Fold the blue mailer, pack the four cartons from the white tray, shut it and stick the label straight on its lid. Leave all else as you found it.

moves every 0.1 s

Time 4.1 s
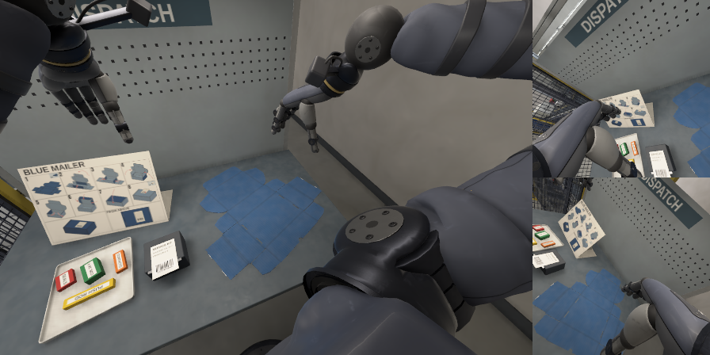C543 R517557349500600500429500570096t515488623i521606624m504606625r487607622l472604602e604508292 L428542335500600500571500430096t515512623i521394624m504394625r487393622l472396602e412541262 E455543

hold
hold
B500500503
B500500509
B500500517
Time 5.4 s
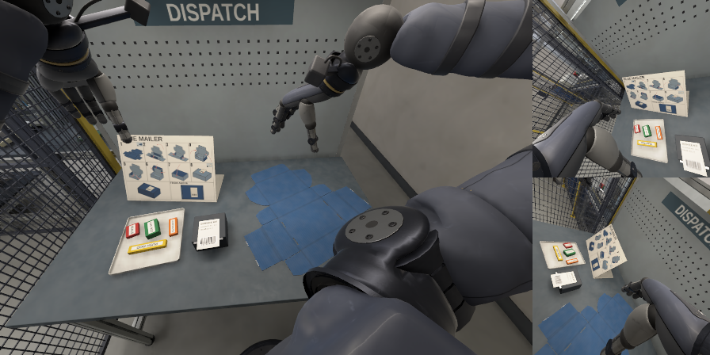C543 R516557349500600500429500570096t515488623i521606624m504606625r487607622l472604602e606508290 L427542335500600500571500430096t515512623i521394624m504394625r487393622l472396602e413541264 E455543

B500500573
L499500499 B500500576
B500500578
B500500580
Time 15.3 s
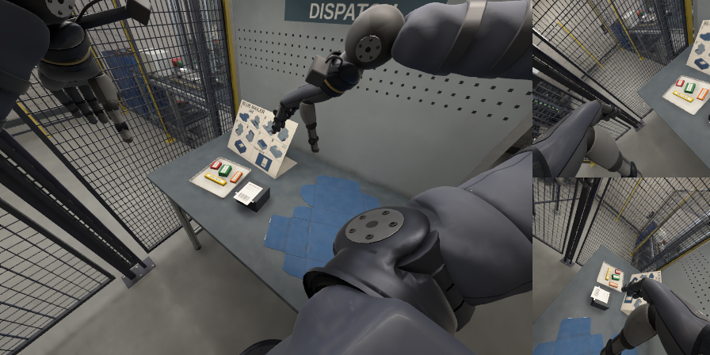C543 R517557348500600500429500570096t515488623i521606624m504606625r487607622l472604602e605508292 L428542335500600500571500430096t515512623i521394624m504394625r487393622l472396602e413541260 E455543

B500500487
B500500486
B500500484
B500500484
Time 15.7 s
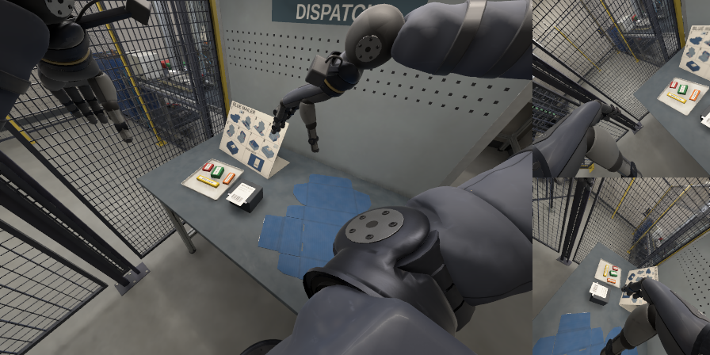C543 R516556349500600500429500570096t515488623i521606624m504606625r487607622l472604602e603508294 L428542335500600500571500430096t515512623i521394624m504394625r487393622l472396602e411541262 E455543

B500500484
B499500484
B499500483
B500500483
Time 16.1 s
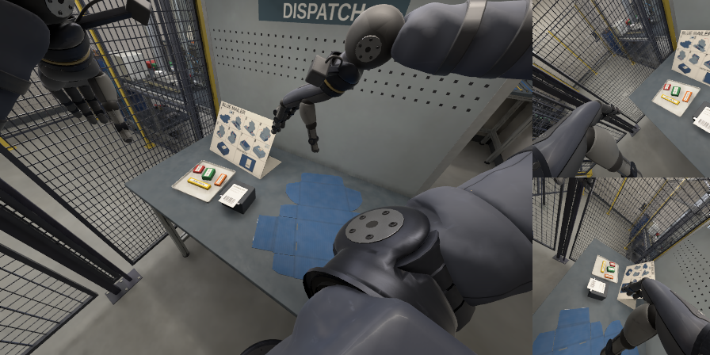C543 R517557349500600500429500570096t515488623i521606624m504606625r487607622l472604602e604508293 L428542335500600500571500430096t515512623i521394624m504394625r487393622l472396602e412541261 E455543

B500500483
B500500484
B500500485
B500500487
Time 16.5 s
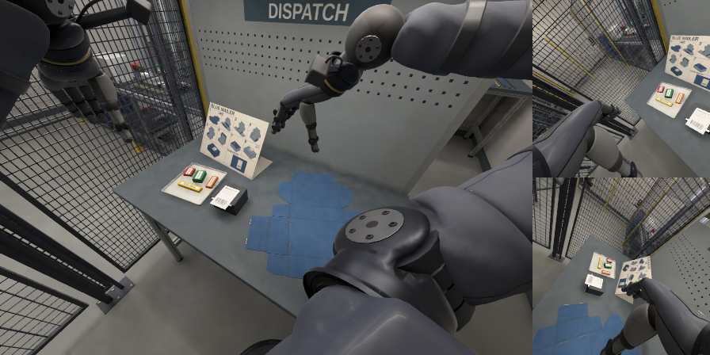C543 R517557349500600500429500570096t515488623i521606624m504606625r487607622l472604602e604508293 L428542335500600500571500430096t515512623i521394624m504394625r487393622l472396602e412541261 E455543

B500500488
B500500489
B499500490
B499500493
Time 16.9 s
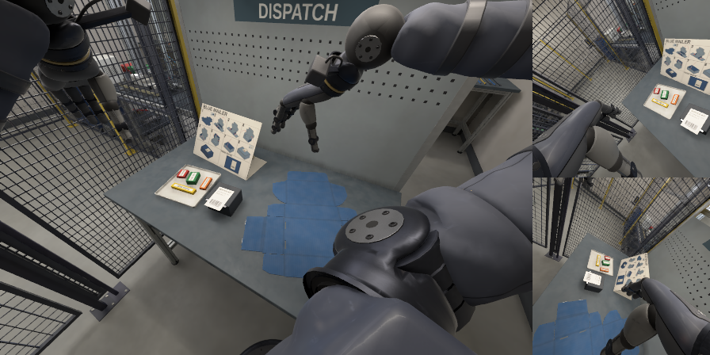C543 R517557349500600500429500570096t515488623i521606624m504606625r487607622l472604602e604508293 L428542335500600500571500430096t515512623i521394624m504394625r487393622l472396602e412541262 E455543

B500500495
B500500497
hold
hold
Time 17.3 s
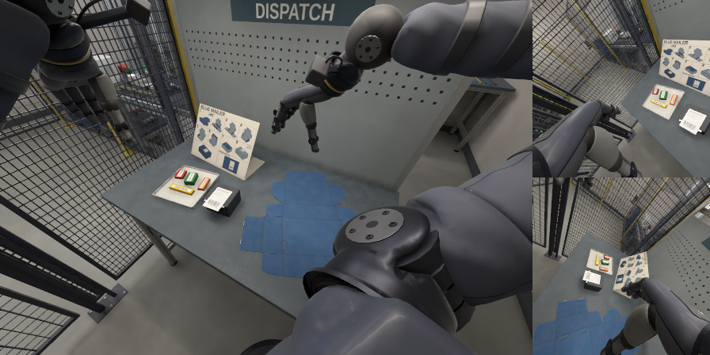C543 R517557349500600500429500570096t515488623i521606624m504606625r487607622l472604602e604508292 L428542335500600500571500430096t515512623i521394624m504394625r487393622l472396602e412541262 E455543

hold
hold
hold
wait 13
B503500503
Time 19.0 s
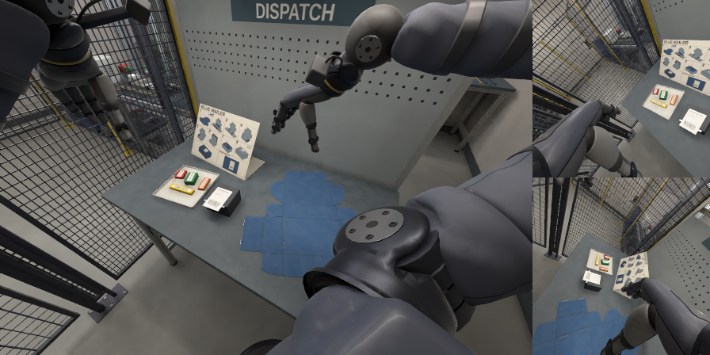C543 R517557349500600500429500570096t515488623i521606624m504606625r487607622l472604602e604508292 L428542335500600500571500430096t515512623i521394624m504394625r487393622l472396602e412541262 E455543

B513500515
B528501532
L493503503 B541502548
R489502506 B550503558
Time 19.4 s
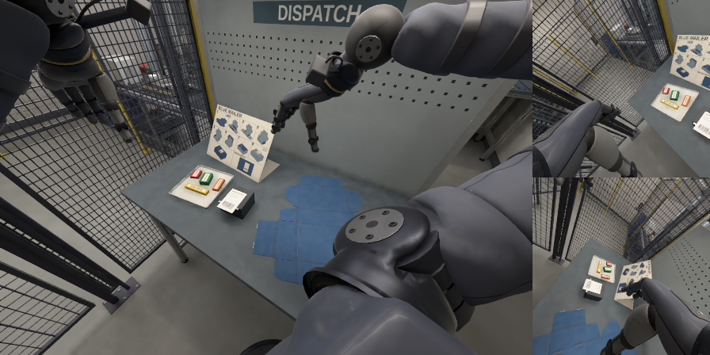C542 R516556349499600500429499570096t515488623i521606624m504606625r487607622l472604602e602508293 L427541335499600500571501430096t515512623i521394624m504394625r487393622l472396602e410541263 E455543

L490504504 B555503563
B556503563
B551503558
B541502547
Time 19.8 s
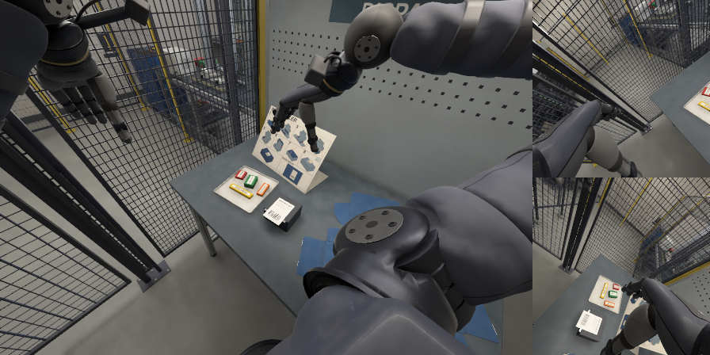C543 R516557349500600499429501570096t515488623i521606624m504606625r487607622l472604602e605508291 L427543335500600500571499430096t515512623i521394624m504394625r487393622l472396602e413541260 E455543

B528501531
R505499496 B513501514
R507499496 L508497497 B502500500
R508498496 B499500491
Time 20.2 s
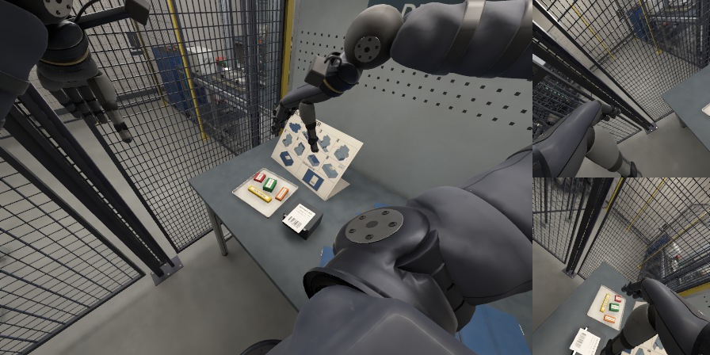C543 R517557348501600500429501570096t515488623i521606624m504606625r487607622l472604602e605508292 L428543335501600500571499430096t515512623i521394624m504394625r487393622l472396602e413541261 E455543

B499500485
B500500478
B500500472
R498501502 B500500466
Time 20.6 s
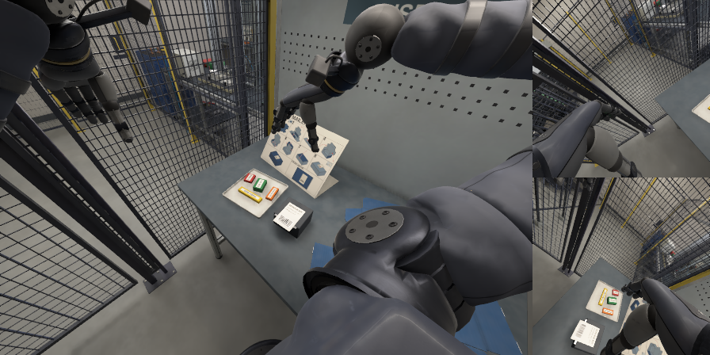C543 R517556349500600500429500570096t515488623i521606624m504606625r487607622l472604602e604508292 L428542335500600500571500430096t515512623i521394624m504394625r487393622l472396602e412541262 E455543

L501500500 B500500459
R504499498 B500500453
L504499500 B500500448
B500500443
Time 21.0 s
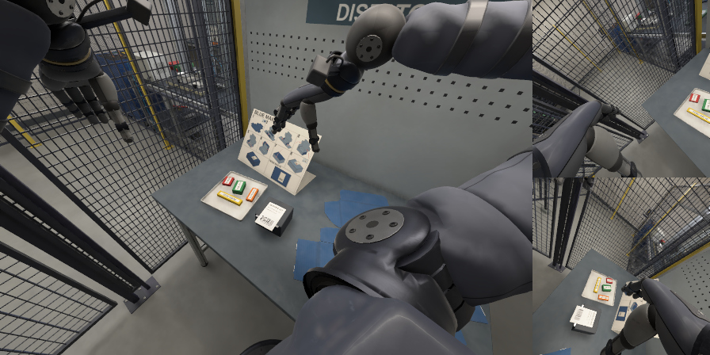C543 R517556349500600500429500570096t515488623i521606624m504606625r487607622l472604602e604508292 L428542336500600500571500430096t515512623i521394624m504394625r487393622l472396602e412541262 E455543

B500500438
R499500500 B500500434
B500500430
L502499499 B500500426
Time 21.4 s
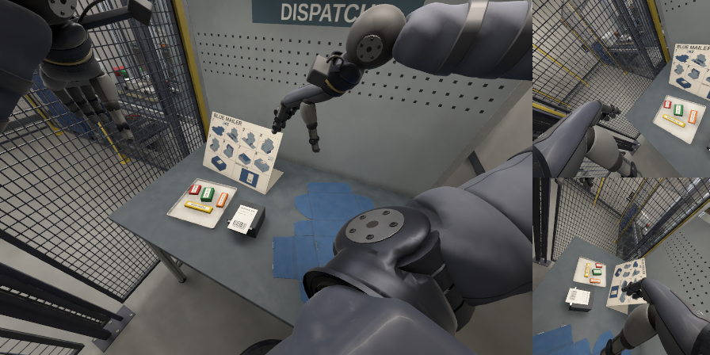C543 R517557349500600500429500570096t515488623i521606624m504606625r487607622l472604602e605508292 L428542336500600500571500430096t515512623i521394624m504394625r487393622l472396602e413541262 E455543

B500500423
B500500421
R500500499 B500500419
B500500418
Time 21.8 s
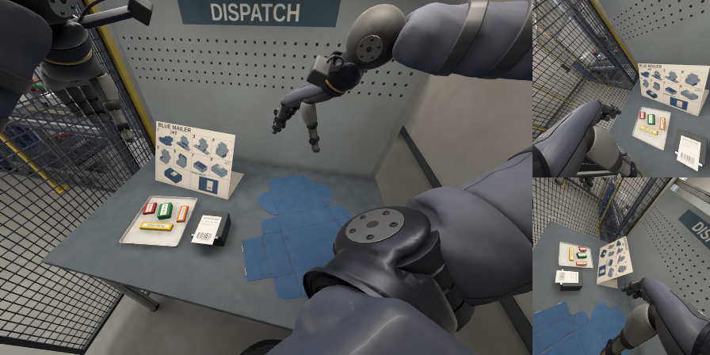C543 R517557349500600500429500570096t515488623i521606624m504606625r487607622l472604602e604508292 L428542336500600500571500430096t515512623i521394624m504394625r487393622l472396602e412541262 E455543

B500500417
B500500417
B500500417
B500500418
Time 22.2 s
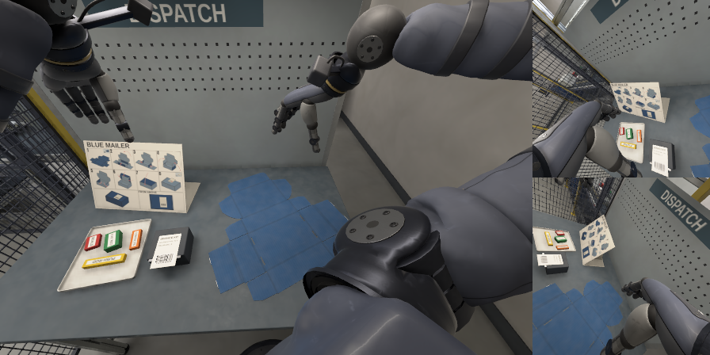C543 R517557348500600500429500570096t515488623i521606624m504606625r487607622l472604602e604508292 L428542336500600500571500430096t515512623i521394624m504394625r487393622l472396602e412541262 E455543

B500500419
B500500422
B500500424
B500500427
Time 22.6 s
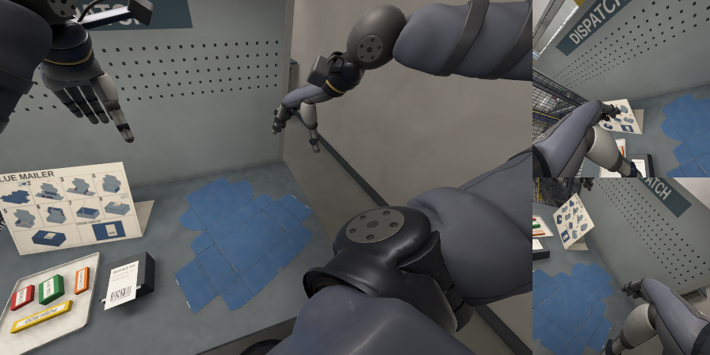C543 R517557348500600500429500570096t515488623i521606624m504606625r487607622l472604602e604508292 L428542336500600500571500430096t515512623i521394624m504394625r487393622l472396602e412541262 E455543

B500500431
B500501436
B500501440
B500501444
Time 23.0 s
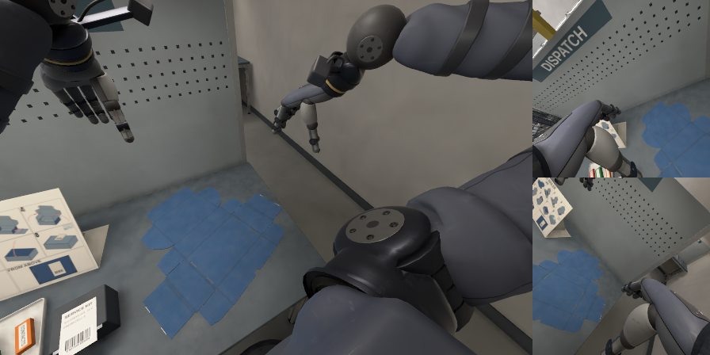C543 R517557348500600500429500570096t515488623i521606624m504606625r487607622l472604602e604508292 L428542336500600500571500430096t515512623i521394624m504394625r487393622l472396602e412541262 E455543

B500501450
R499500500 B500501456
L499500499 B500501461
B500501467
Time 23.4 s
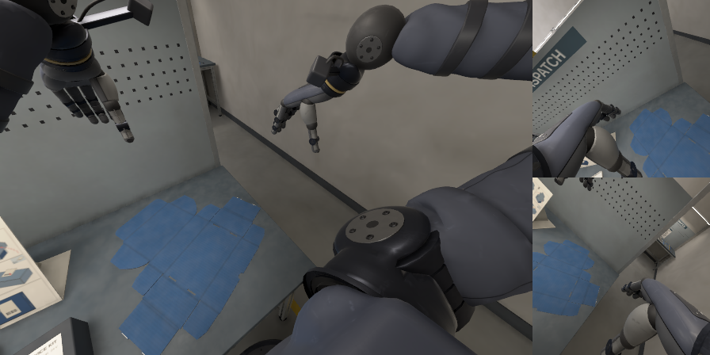C543 R517557349500600500429500570096t515488623i521606624m504606625r487607622l472604602e604508292 L428542335500600500571500430096t515512623i521394624m504394625r487393622l472396602e412541262 E455543

R499499499 B501501474
B501501481
R498500500 L498500499 B500501487
L498500499 B500501494
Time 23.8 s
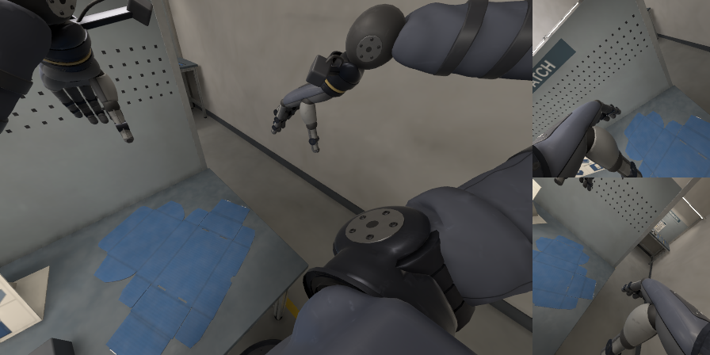C543 R517557349500600500429500570096t515488623i521606624m504606625r487607622l472604602e604508292 L428542335500600500571500430096t515512623i521394624m504394625r487393622l472396602e412541262 E455543

hold
hold
B500500500
E511502
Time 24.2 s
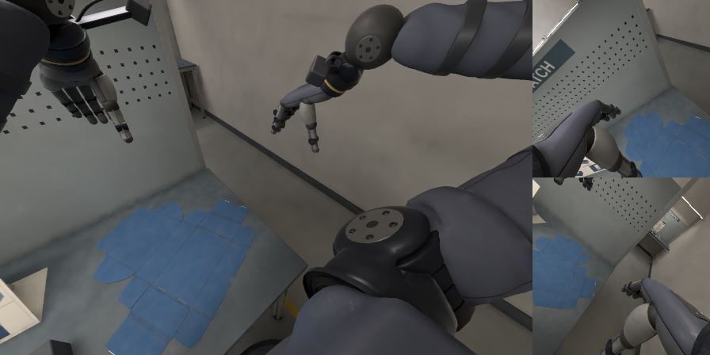C543 R517557349500600500429500570096t515488623i521606624m504606625r487607622l472604602e604508292 L428542335500600500571500430096t515512623i521394624m504394625r487393622l472396602e412541262 E455543

E536506
E570511
E601516
E621519
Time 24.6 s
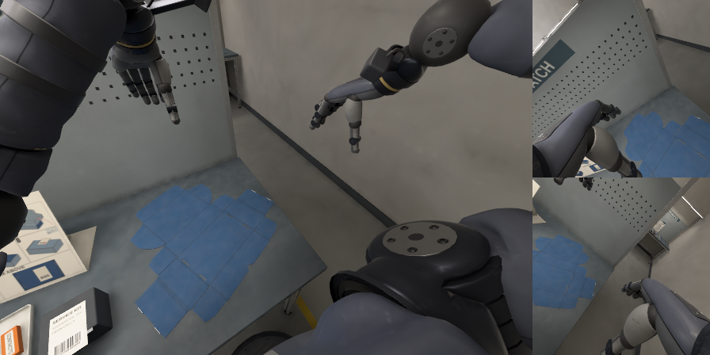C545 R545556342500600500448500586096t515488623i521606624m504606625r487607622l472604602e616507266 L456541350500600500552500415096t515512623i521394624m504394625r487393622l472396602e422540283 E469545

E627521
E617519
E593515
E558509
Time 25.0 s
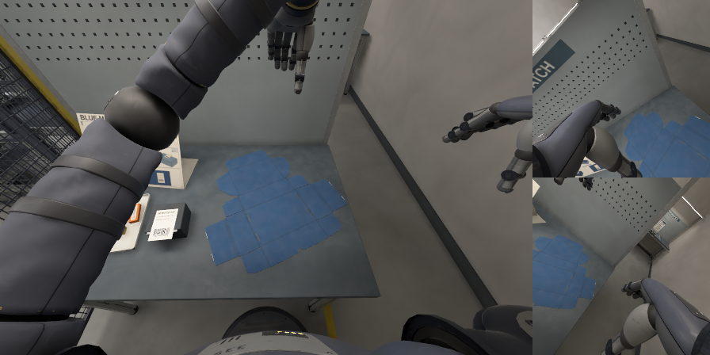C550 R594554306500600500497500600096t515488623i521606624m504606625r487607622l472604602e618506205 L521540358500600500503500400096t515512623i521394624m504394625r487393622l472396602e458539316 E499550

hold
hold
hold
hold
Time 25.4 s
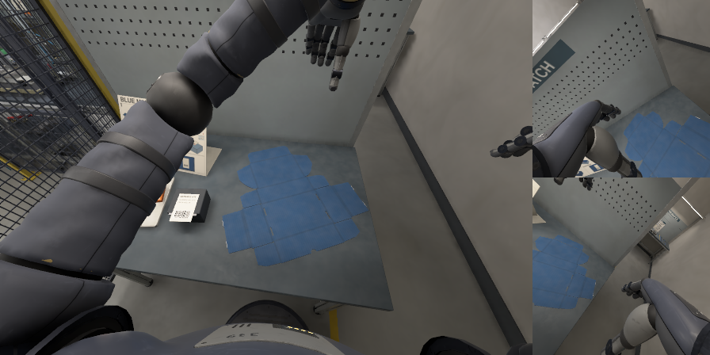C551 R601554297500600500507500600096t515488623i521606624m504606625r487607622l472604602e615505194 L533539356500600500493500400096t515512623i521394624m504394625r487393622l472396602e467538320 E504551

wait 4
R501500502500499500500
R502501505500497499500
R503502507501496499500e510508508
R504503510501495499500e515513510
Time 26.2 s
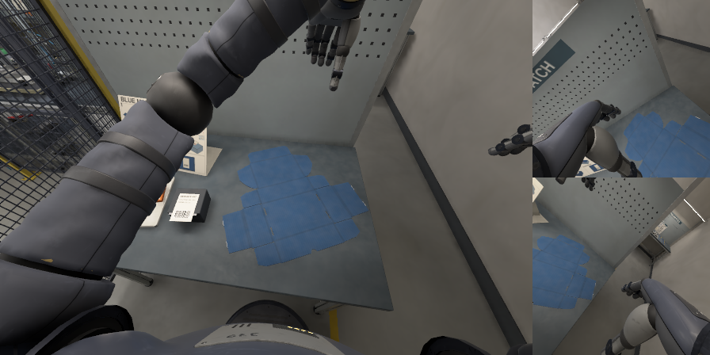C551 R602554299501600501504499600096t515488623i521606624m504606625r487607622l472604602e618507196 L533539356500600500493500400096t515512623i521394624m504394625r487393622l472396602e467538320 E504551

R505504512501494498500e517514513
R506506515501493498500e518515516
R506507517501491498500e520519519
R507509520501491498500e521523522
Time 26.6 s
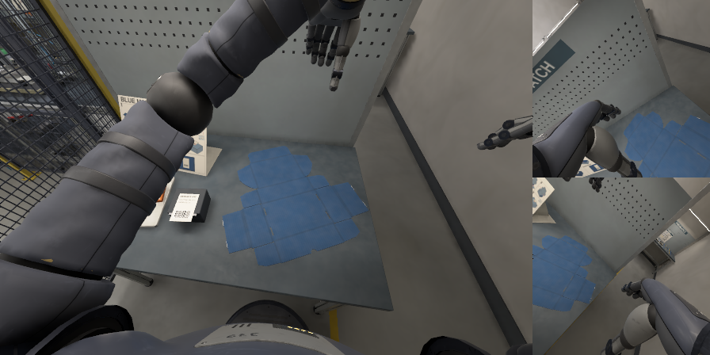C551 R604557306503600502492498600096t515488623i521606624m504606625r487607622l472604602e626514203 L533539356500600500493500400096t515512623i521394624m504394625r487393622l472396602e467539320 E504551

R507512522501491498500e521526525
R507514524502490498500e521530527
R507516526502489498500e520534528
R505519528502489498500e517535531
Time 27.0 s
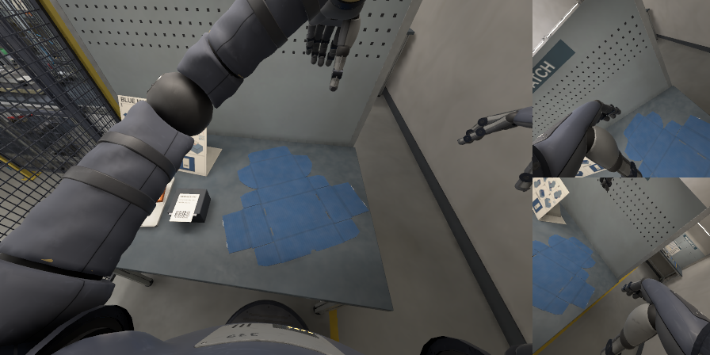C551 R608563316505600505477496597096t515488623i521606624m504606625r487607622l472604602e635528215 L533540356500600500493500400096t515512623i521394624m504394625r487393622l472396602e467539320 E504551

R503523529502490498500e514539533
R502526530502490498500e511542534
R500530531501490499500
R497533531501490499500
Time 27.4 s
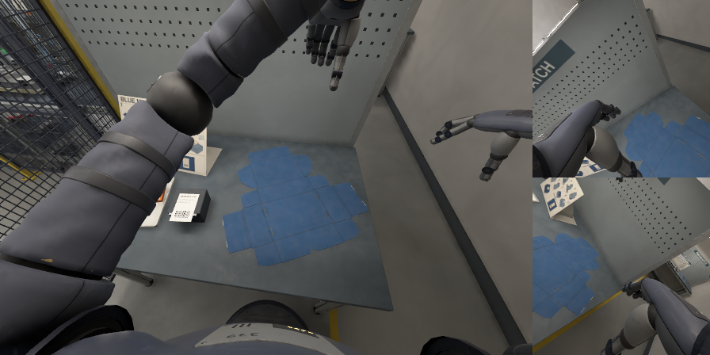C551 R609575330506600508461495592096t515488623i521606624m504606625r487607622l472604602e640546231 L533539356500600500493500400096t515512623i521394624m504394625r487393622l472396602e467538320 E504551

R493536530501491499500
R490538529500491499500e493547535
R486540527500491499500e488548535
R482542525499491499500e484546532
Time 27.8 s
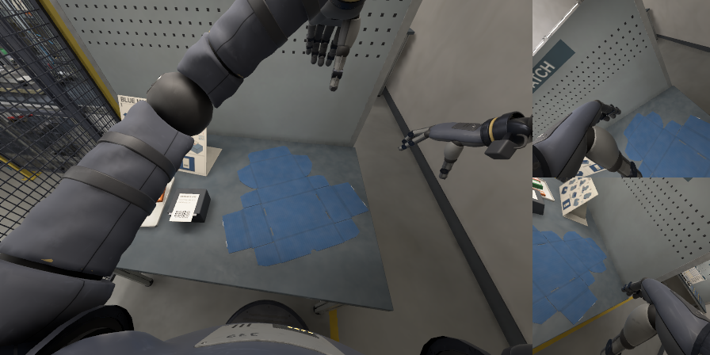C551 R604592343506599509449496586096t515488623i521606624m504606625r487607622l472604602e637568246 L533539356500600500493500400096t515512623i521394624m504394625r487393622l472396602e467539320 E504551

R479543523498491500500e481543529
R476542520498491500500e478541527
R473541517498491500500e475540524
R471539514498492500500e473537521
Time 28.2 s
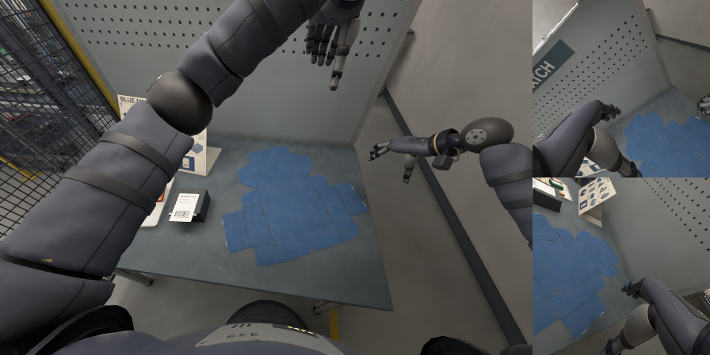C551 R594611352504600506437498578096t515488623i521606624m504606625r487607622l472604602e627586259 L533539356500600500493500400096t515512623i521394624m504394625r487393622l472396602e467538320 E504551

R470537512498492500500e472533518
R469534510498492500500e472529516
R470531507498493501500e473525514
R471528505498493501500e474522511
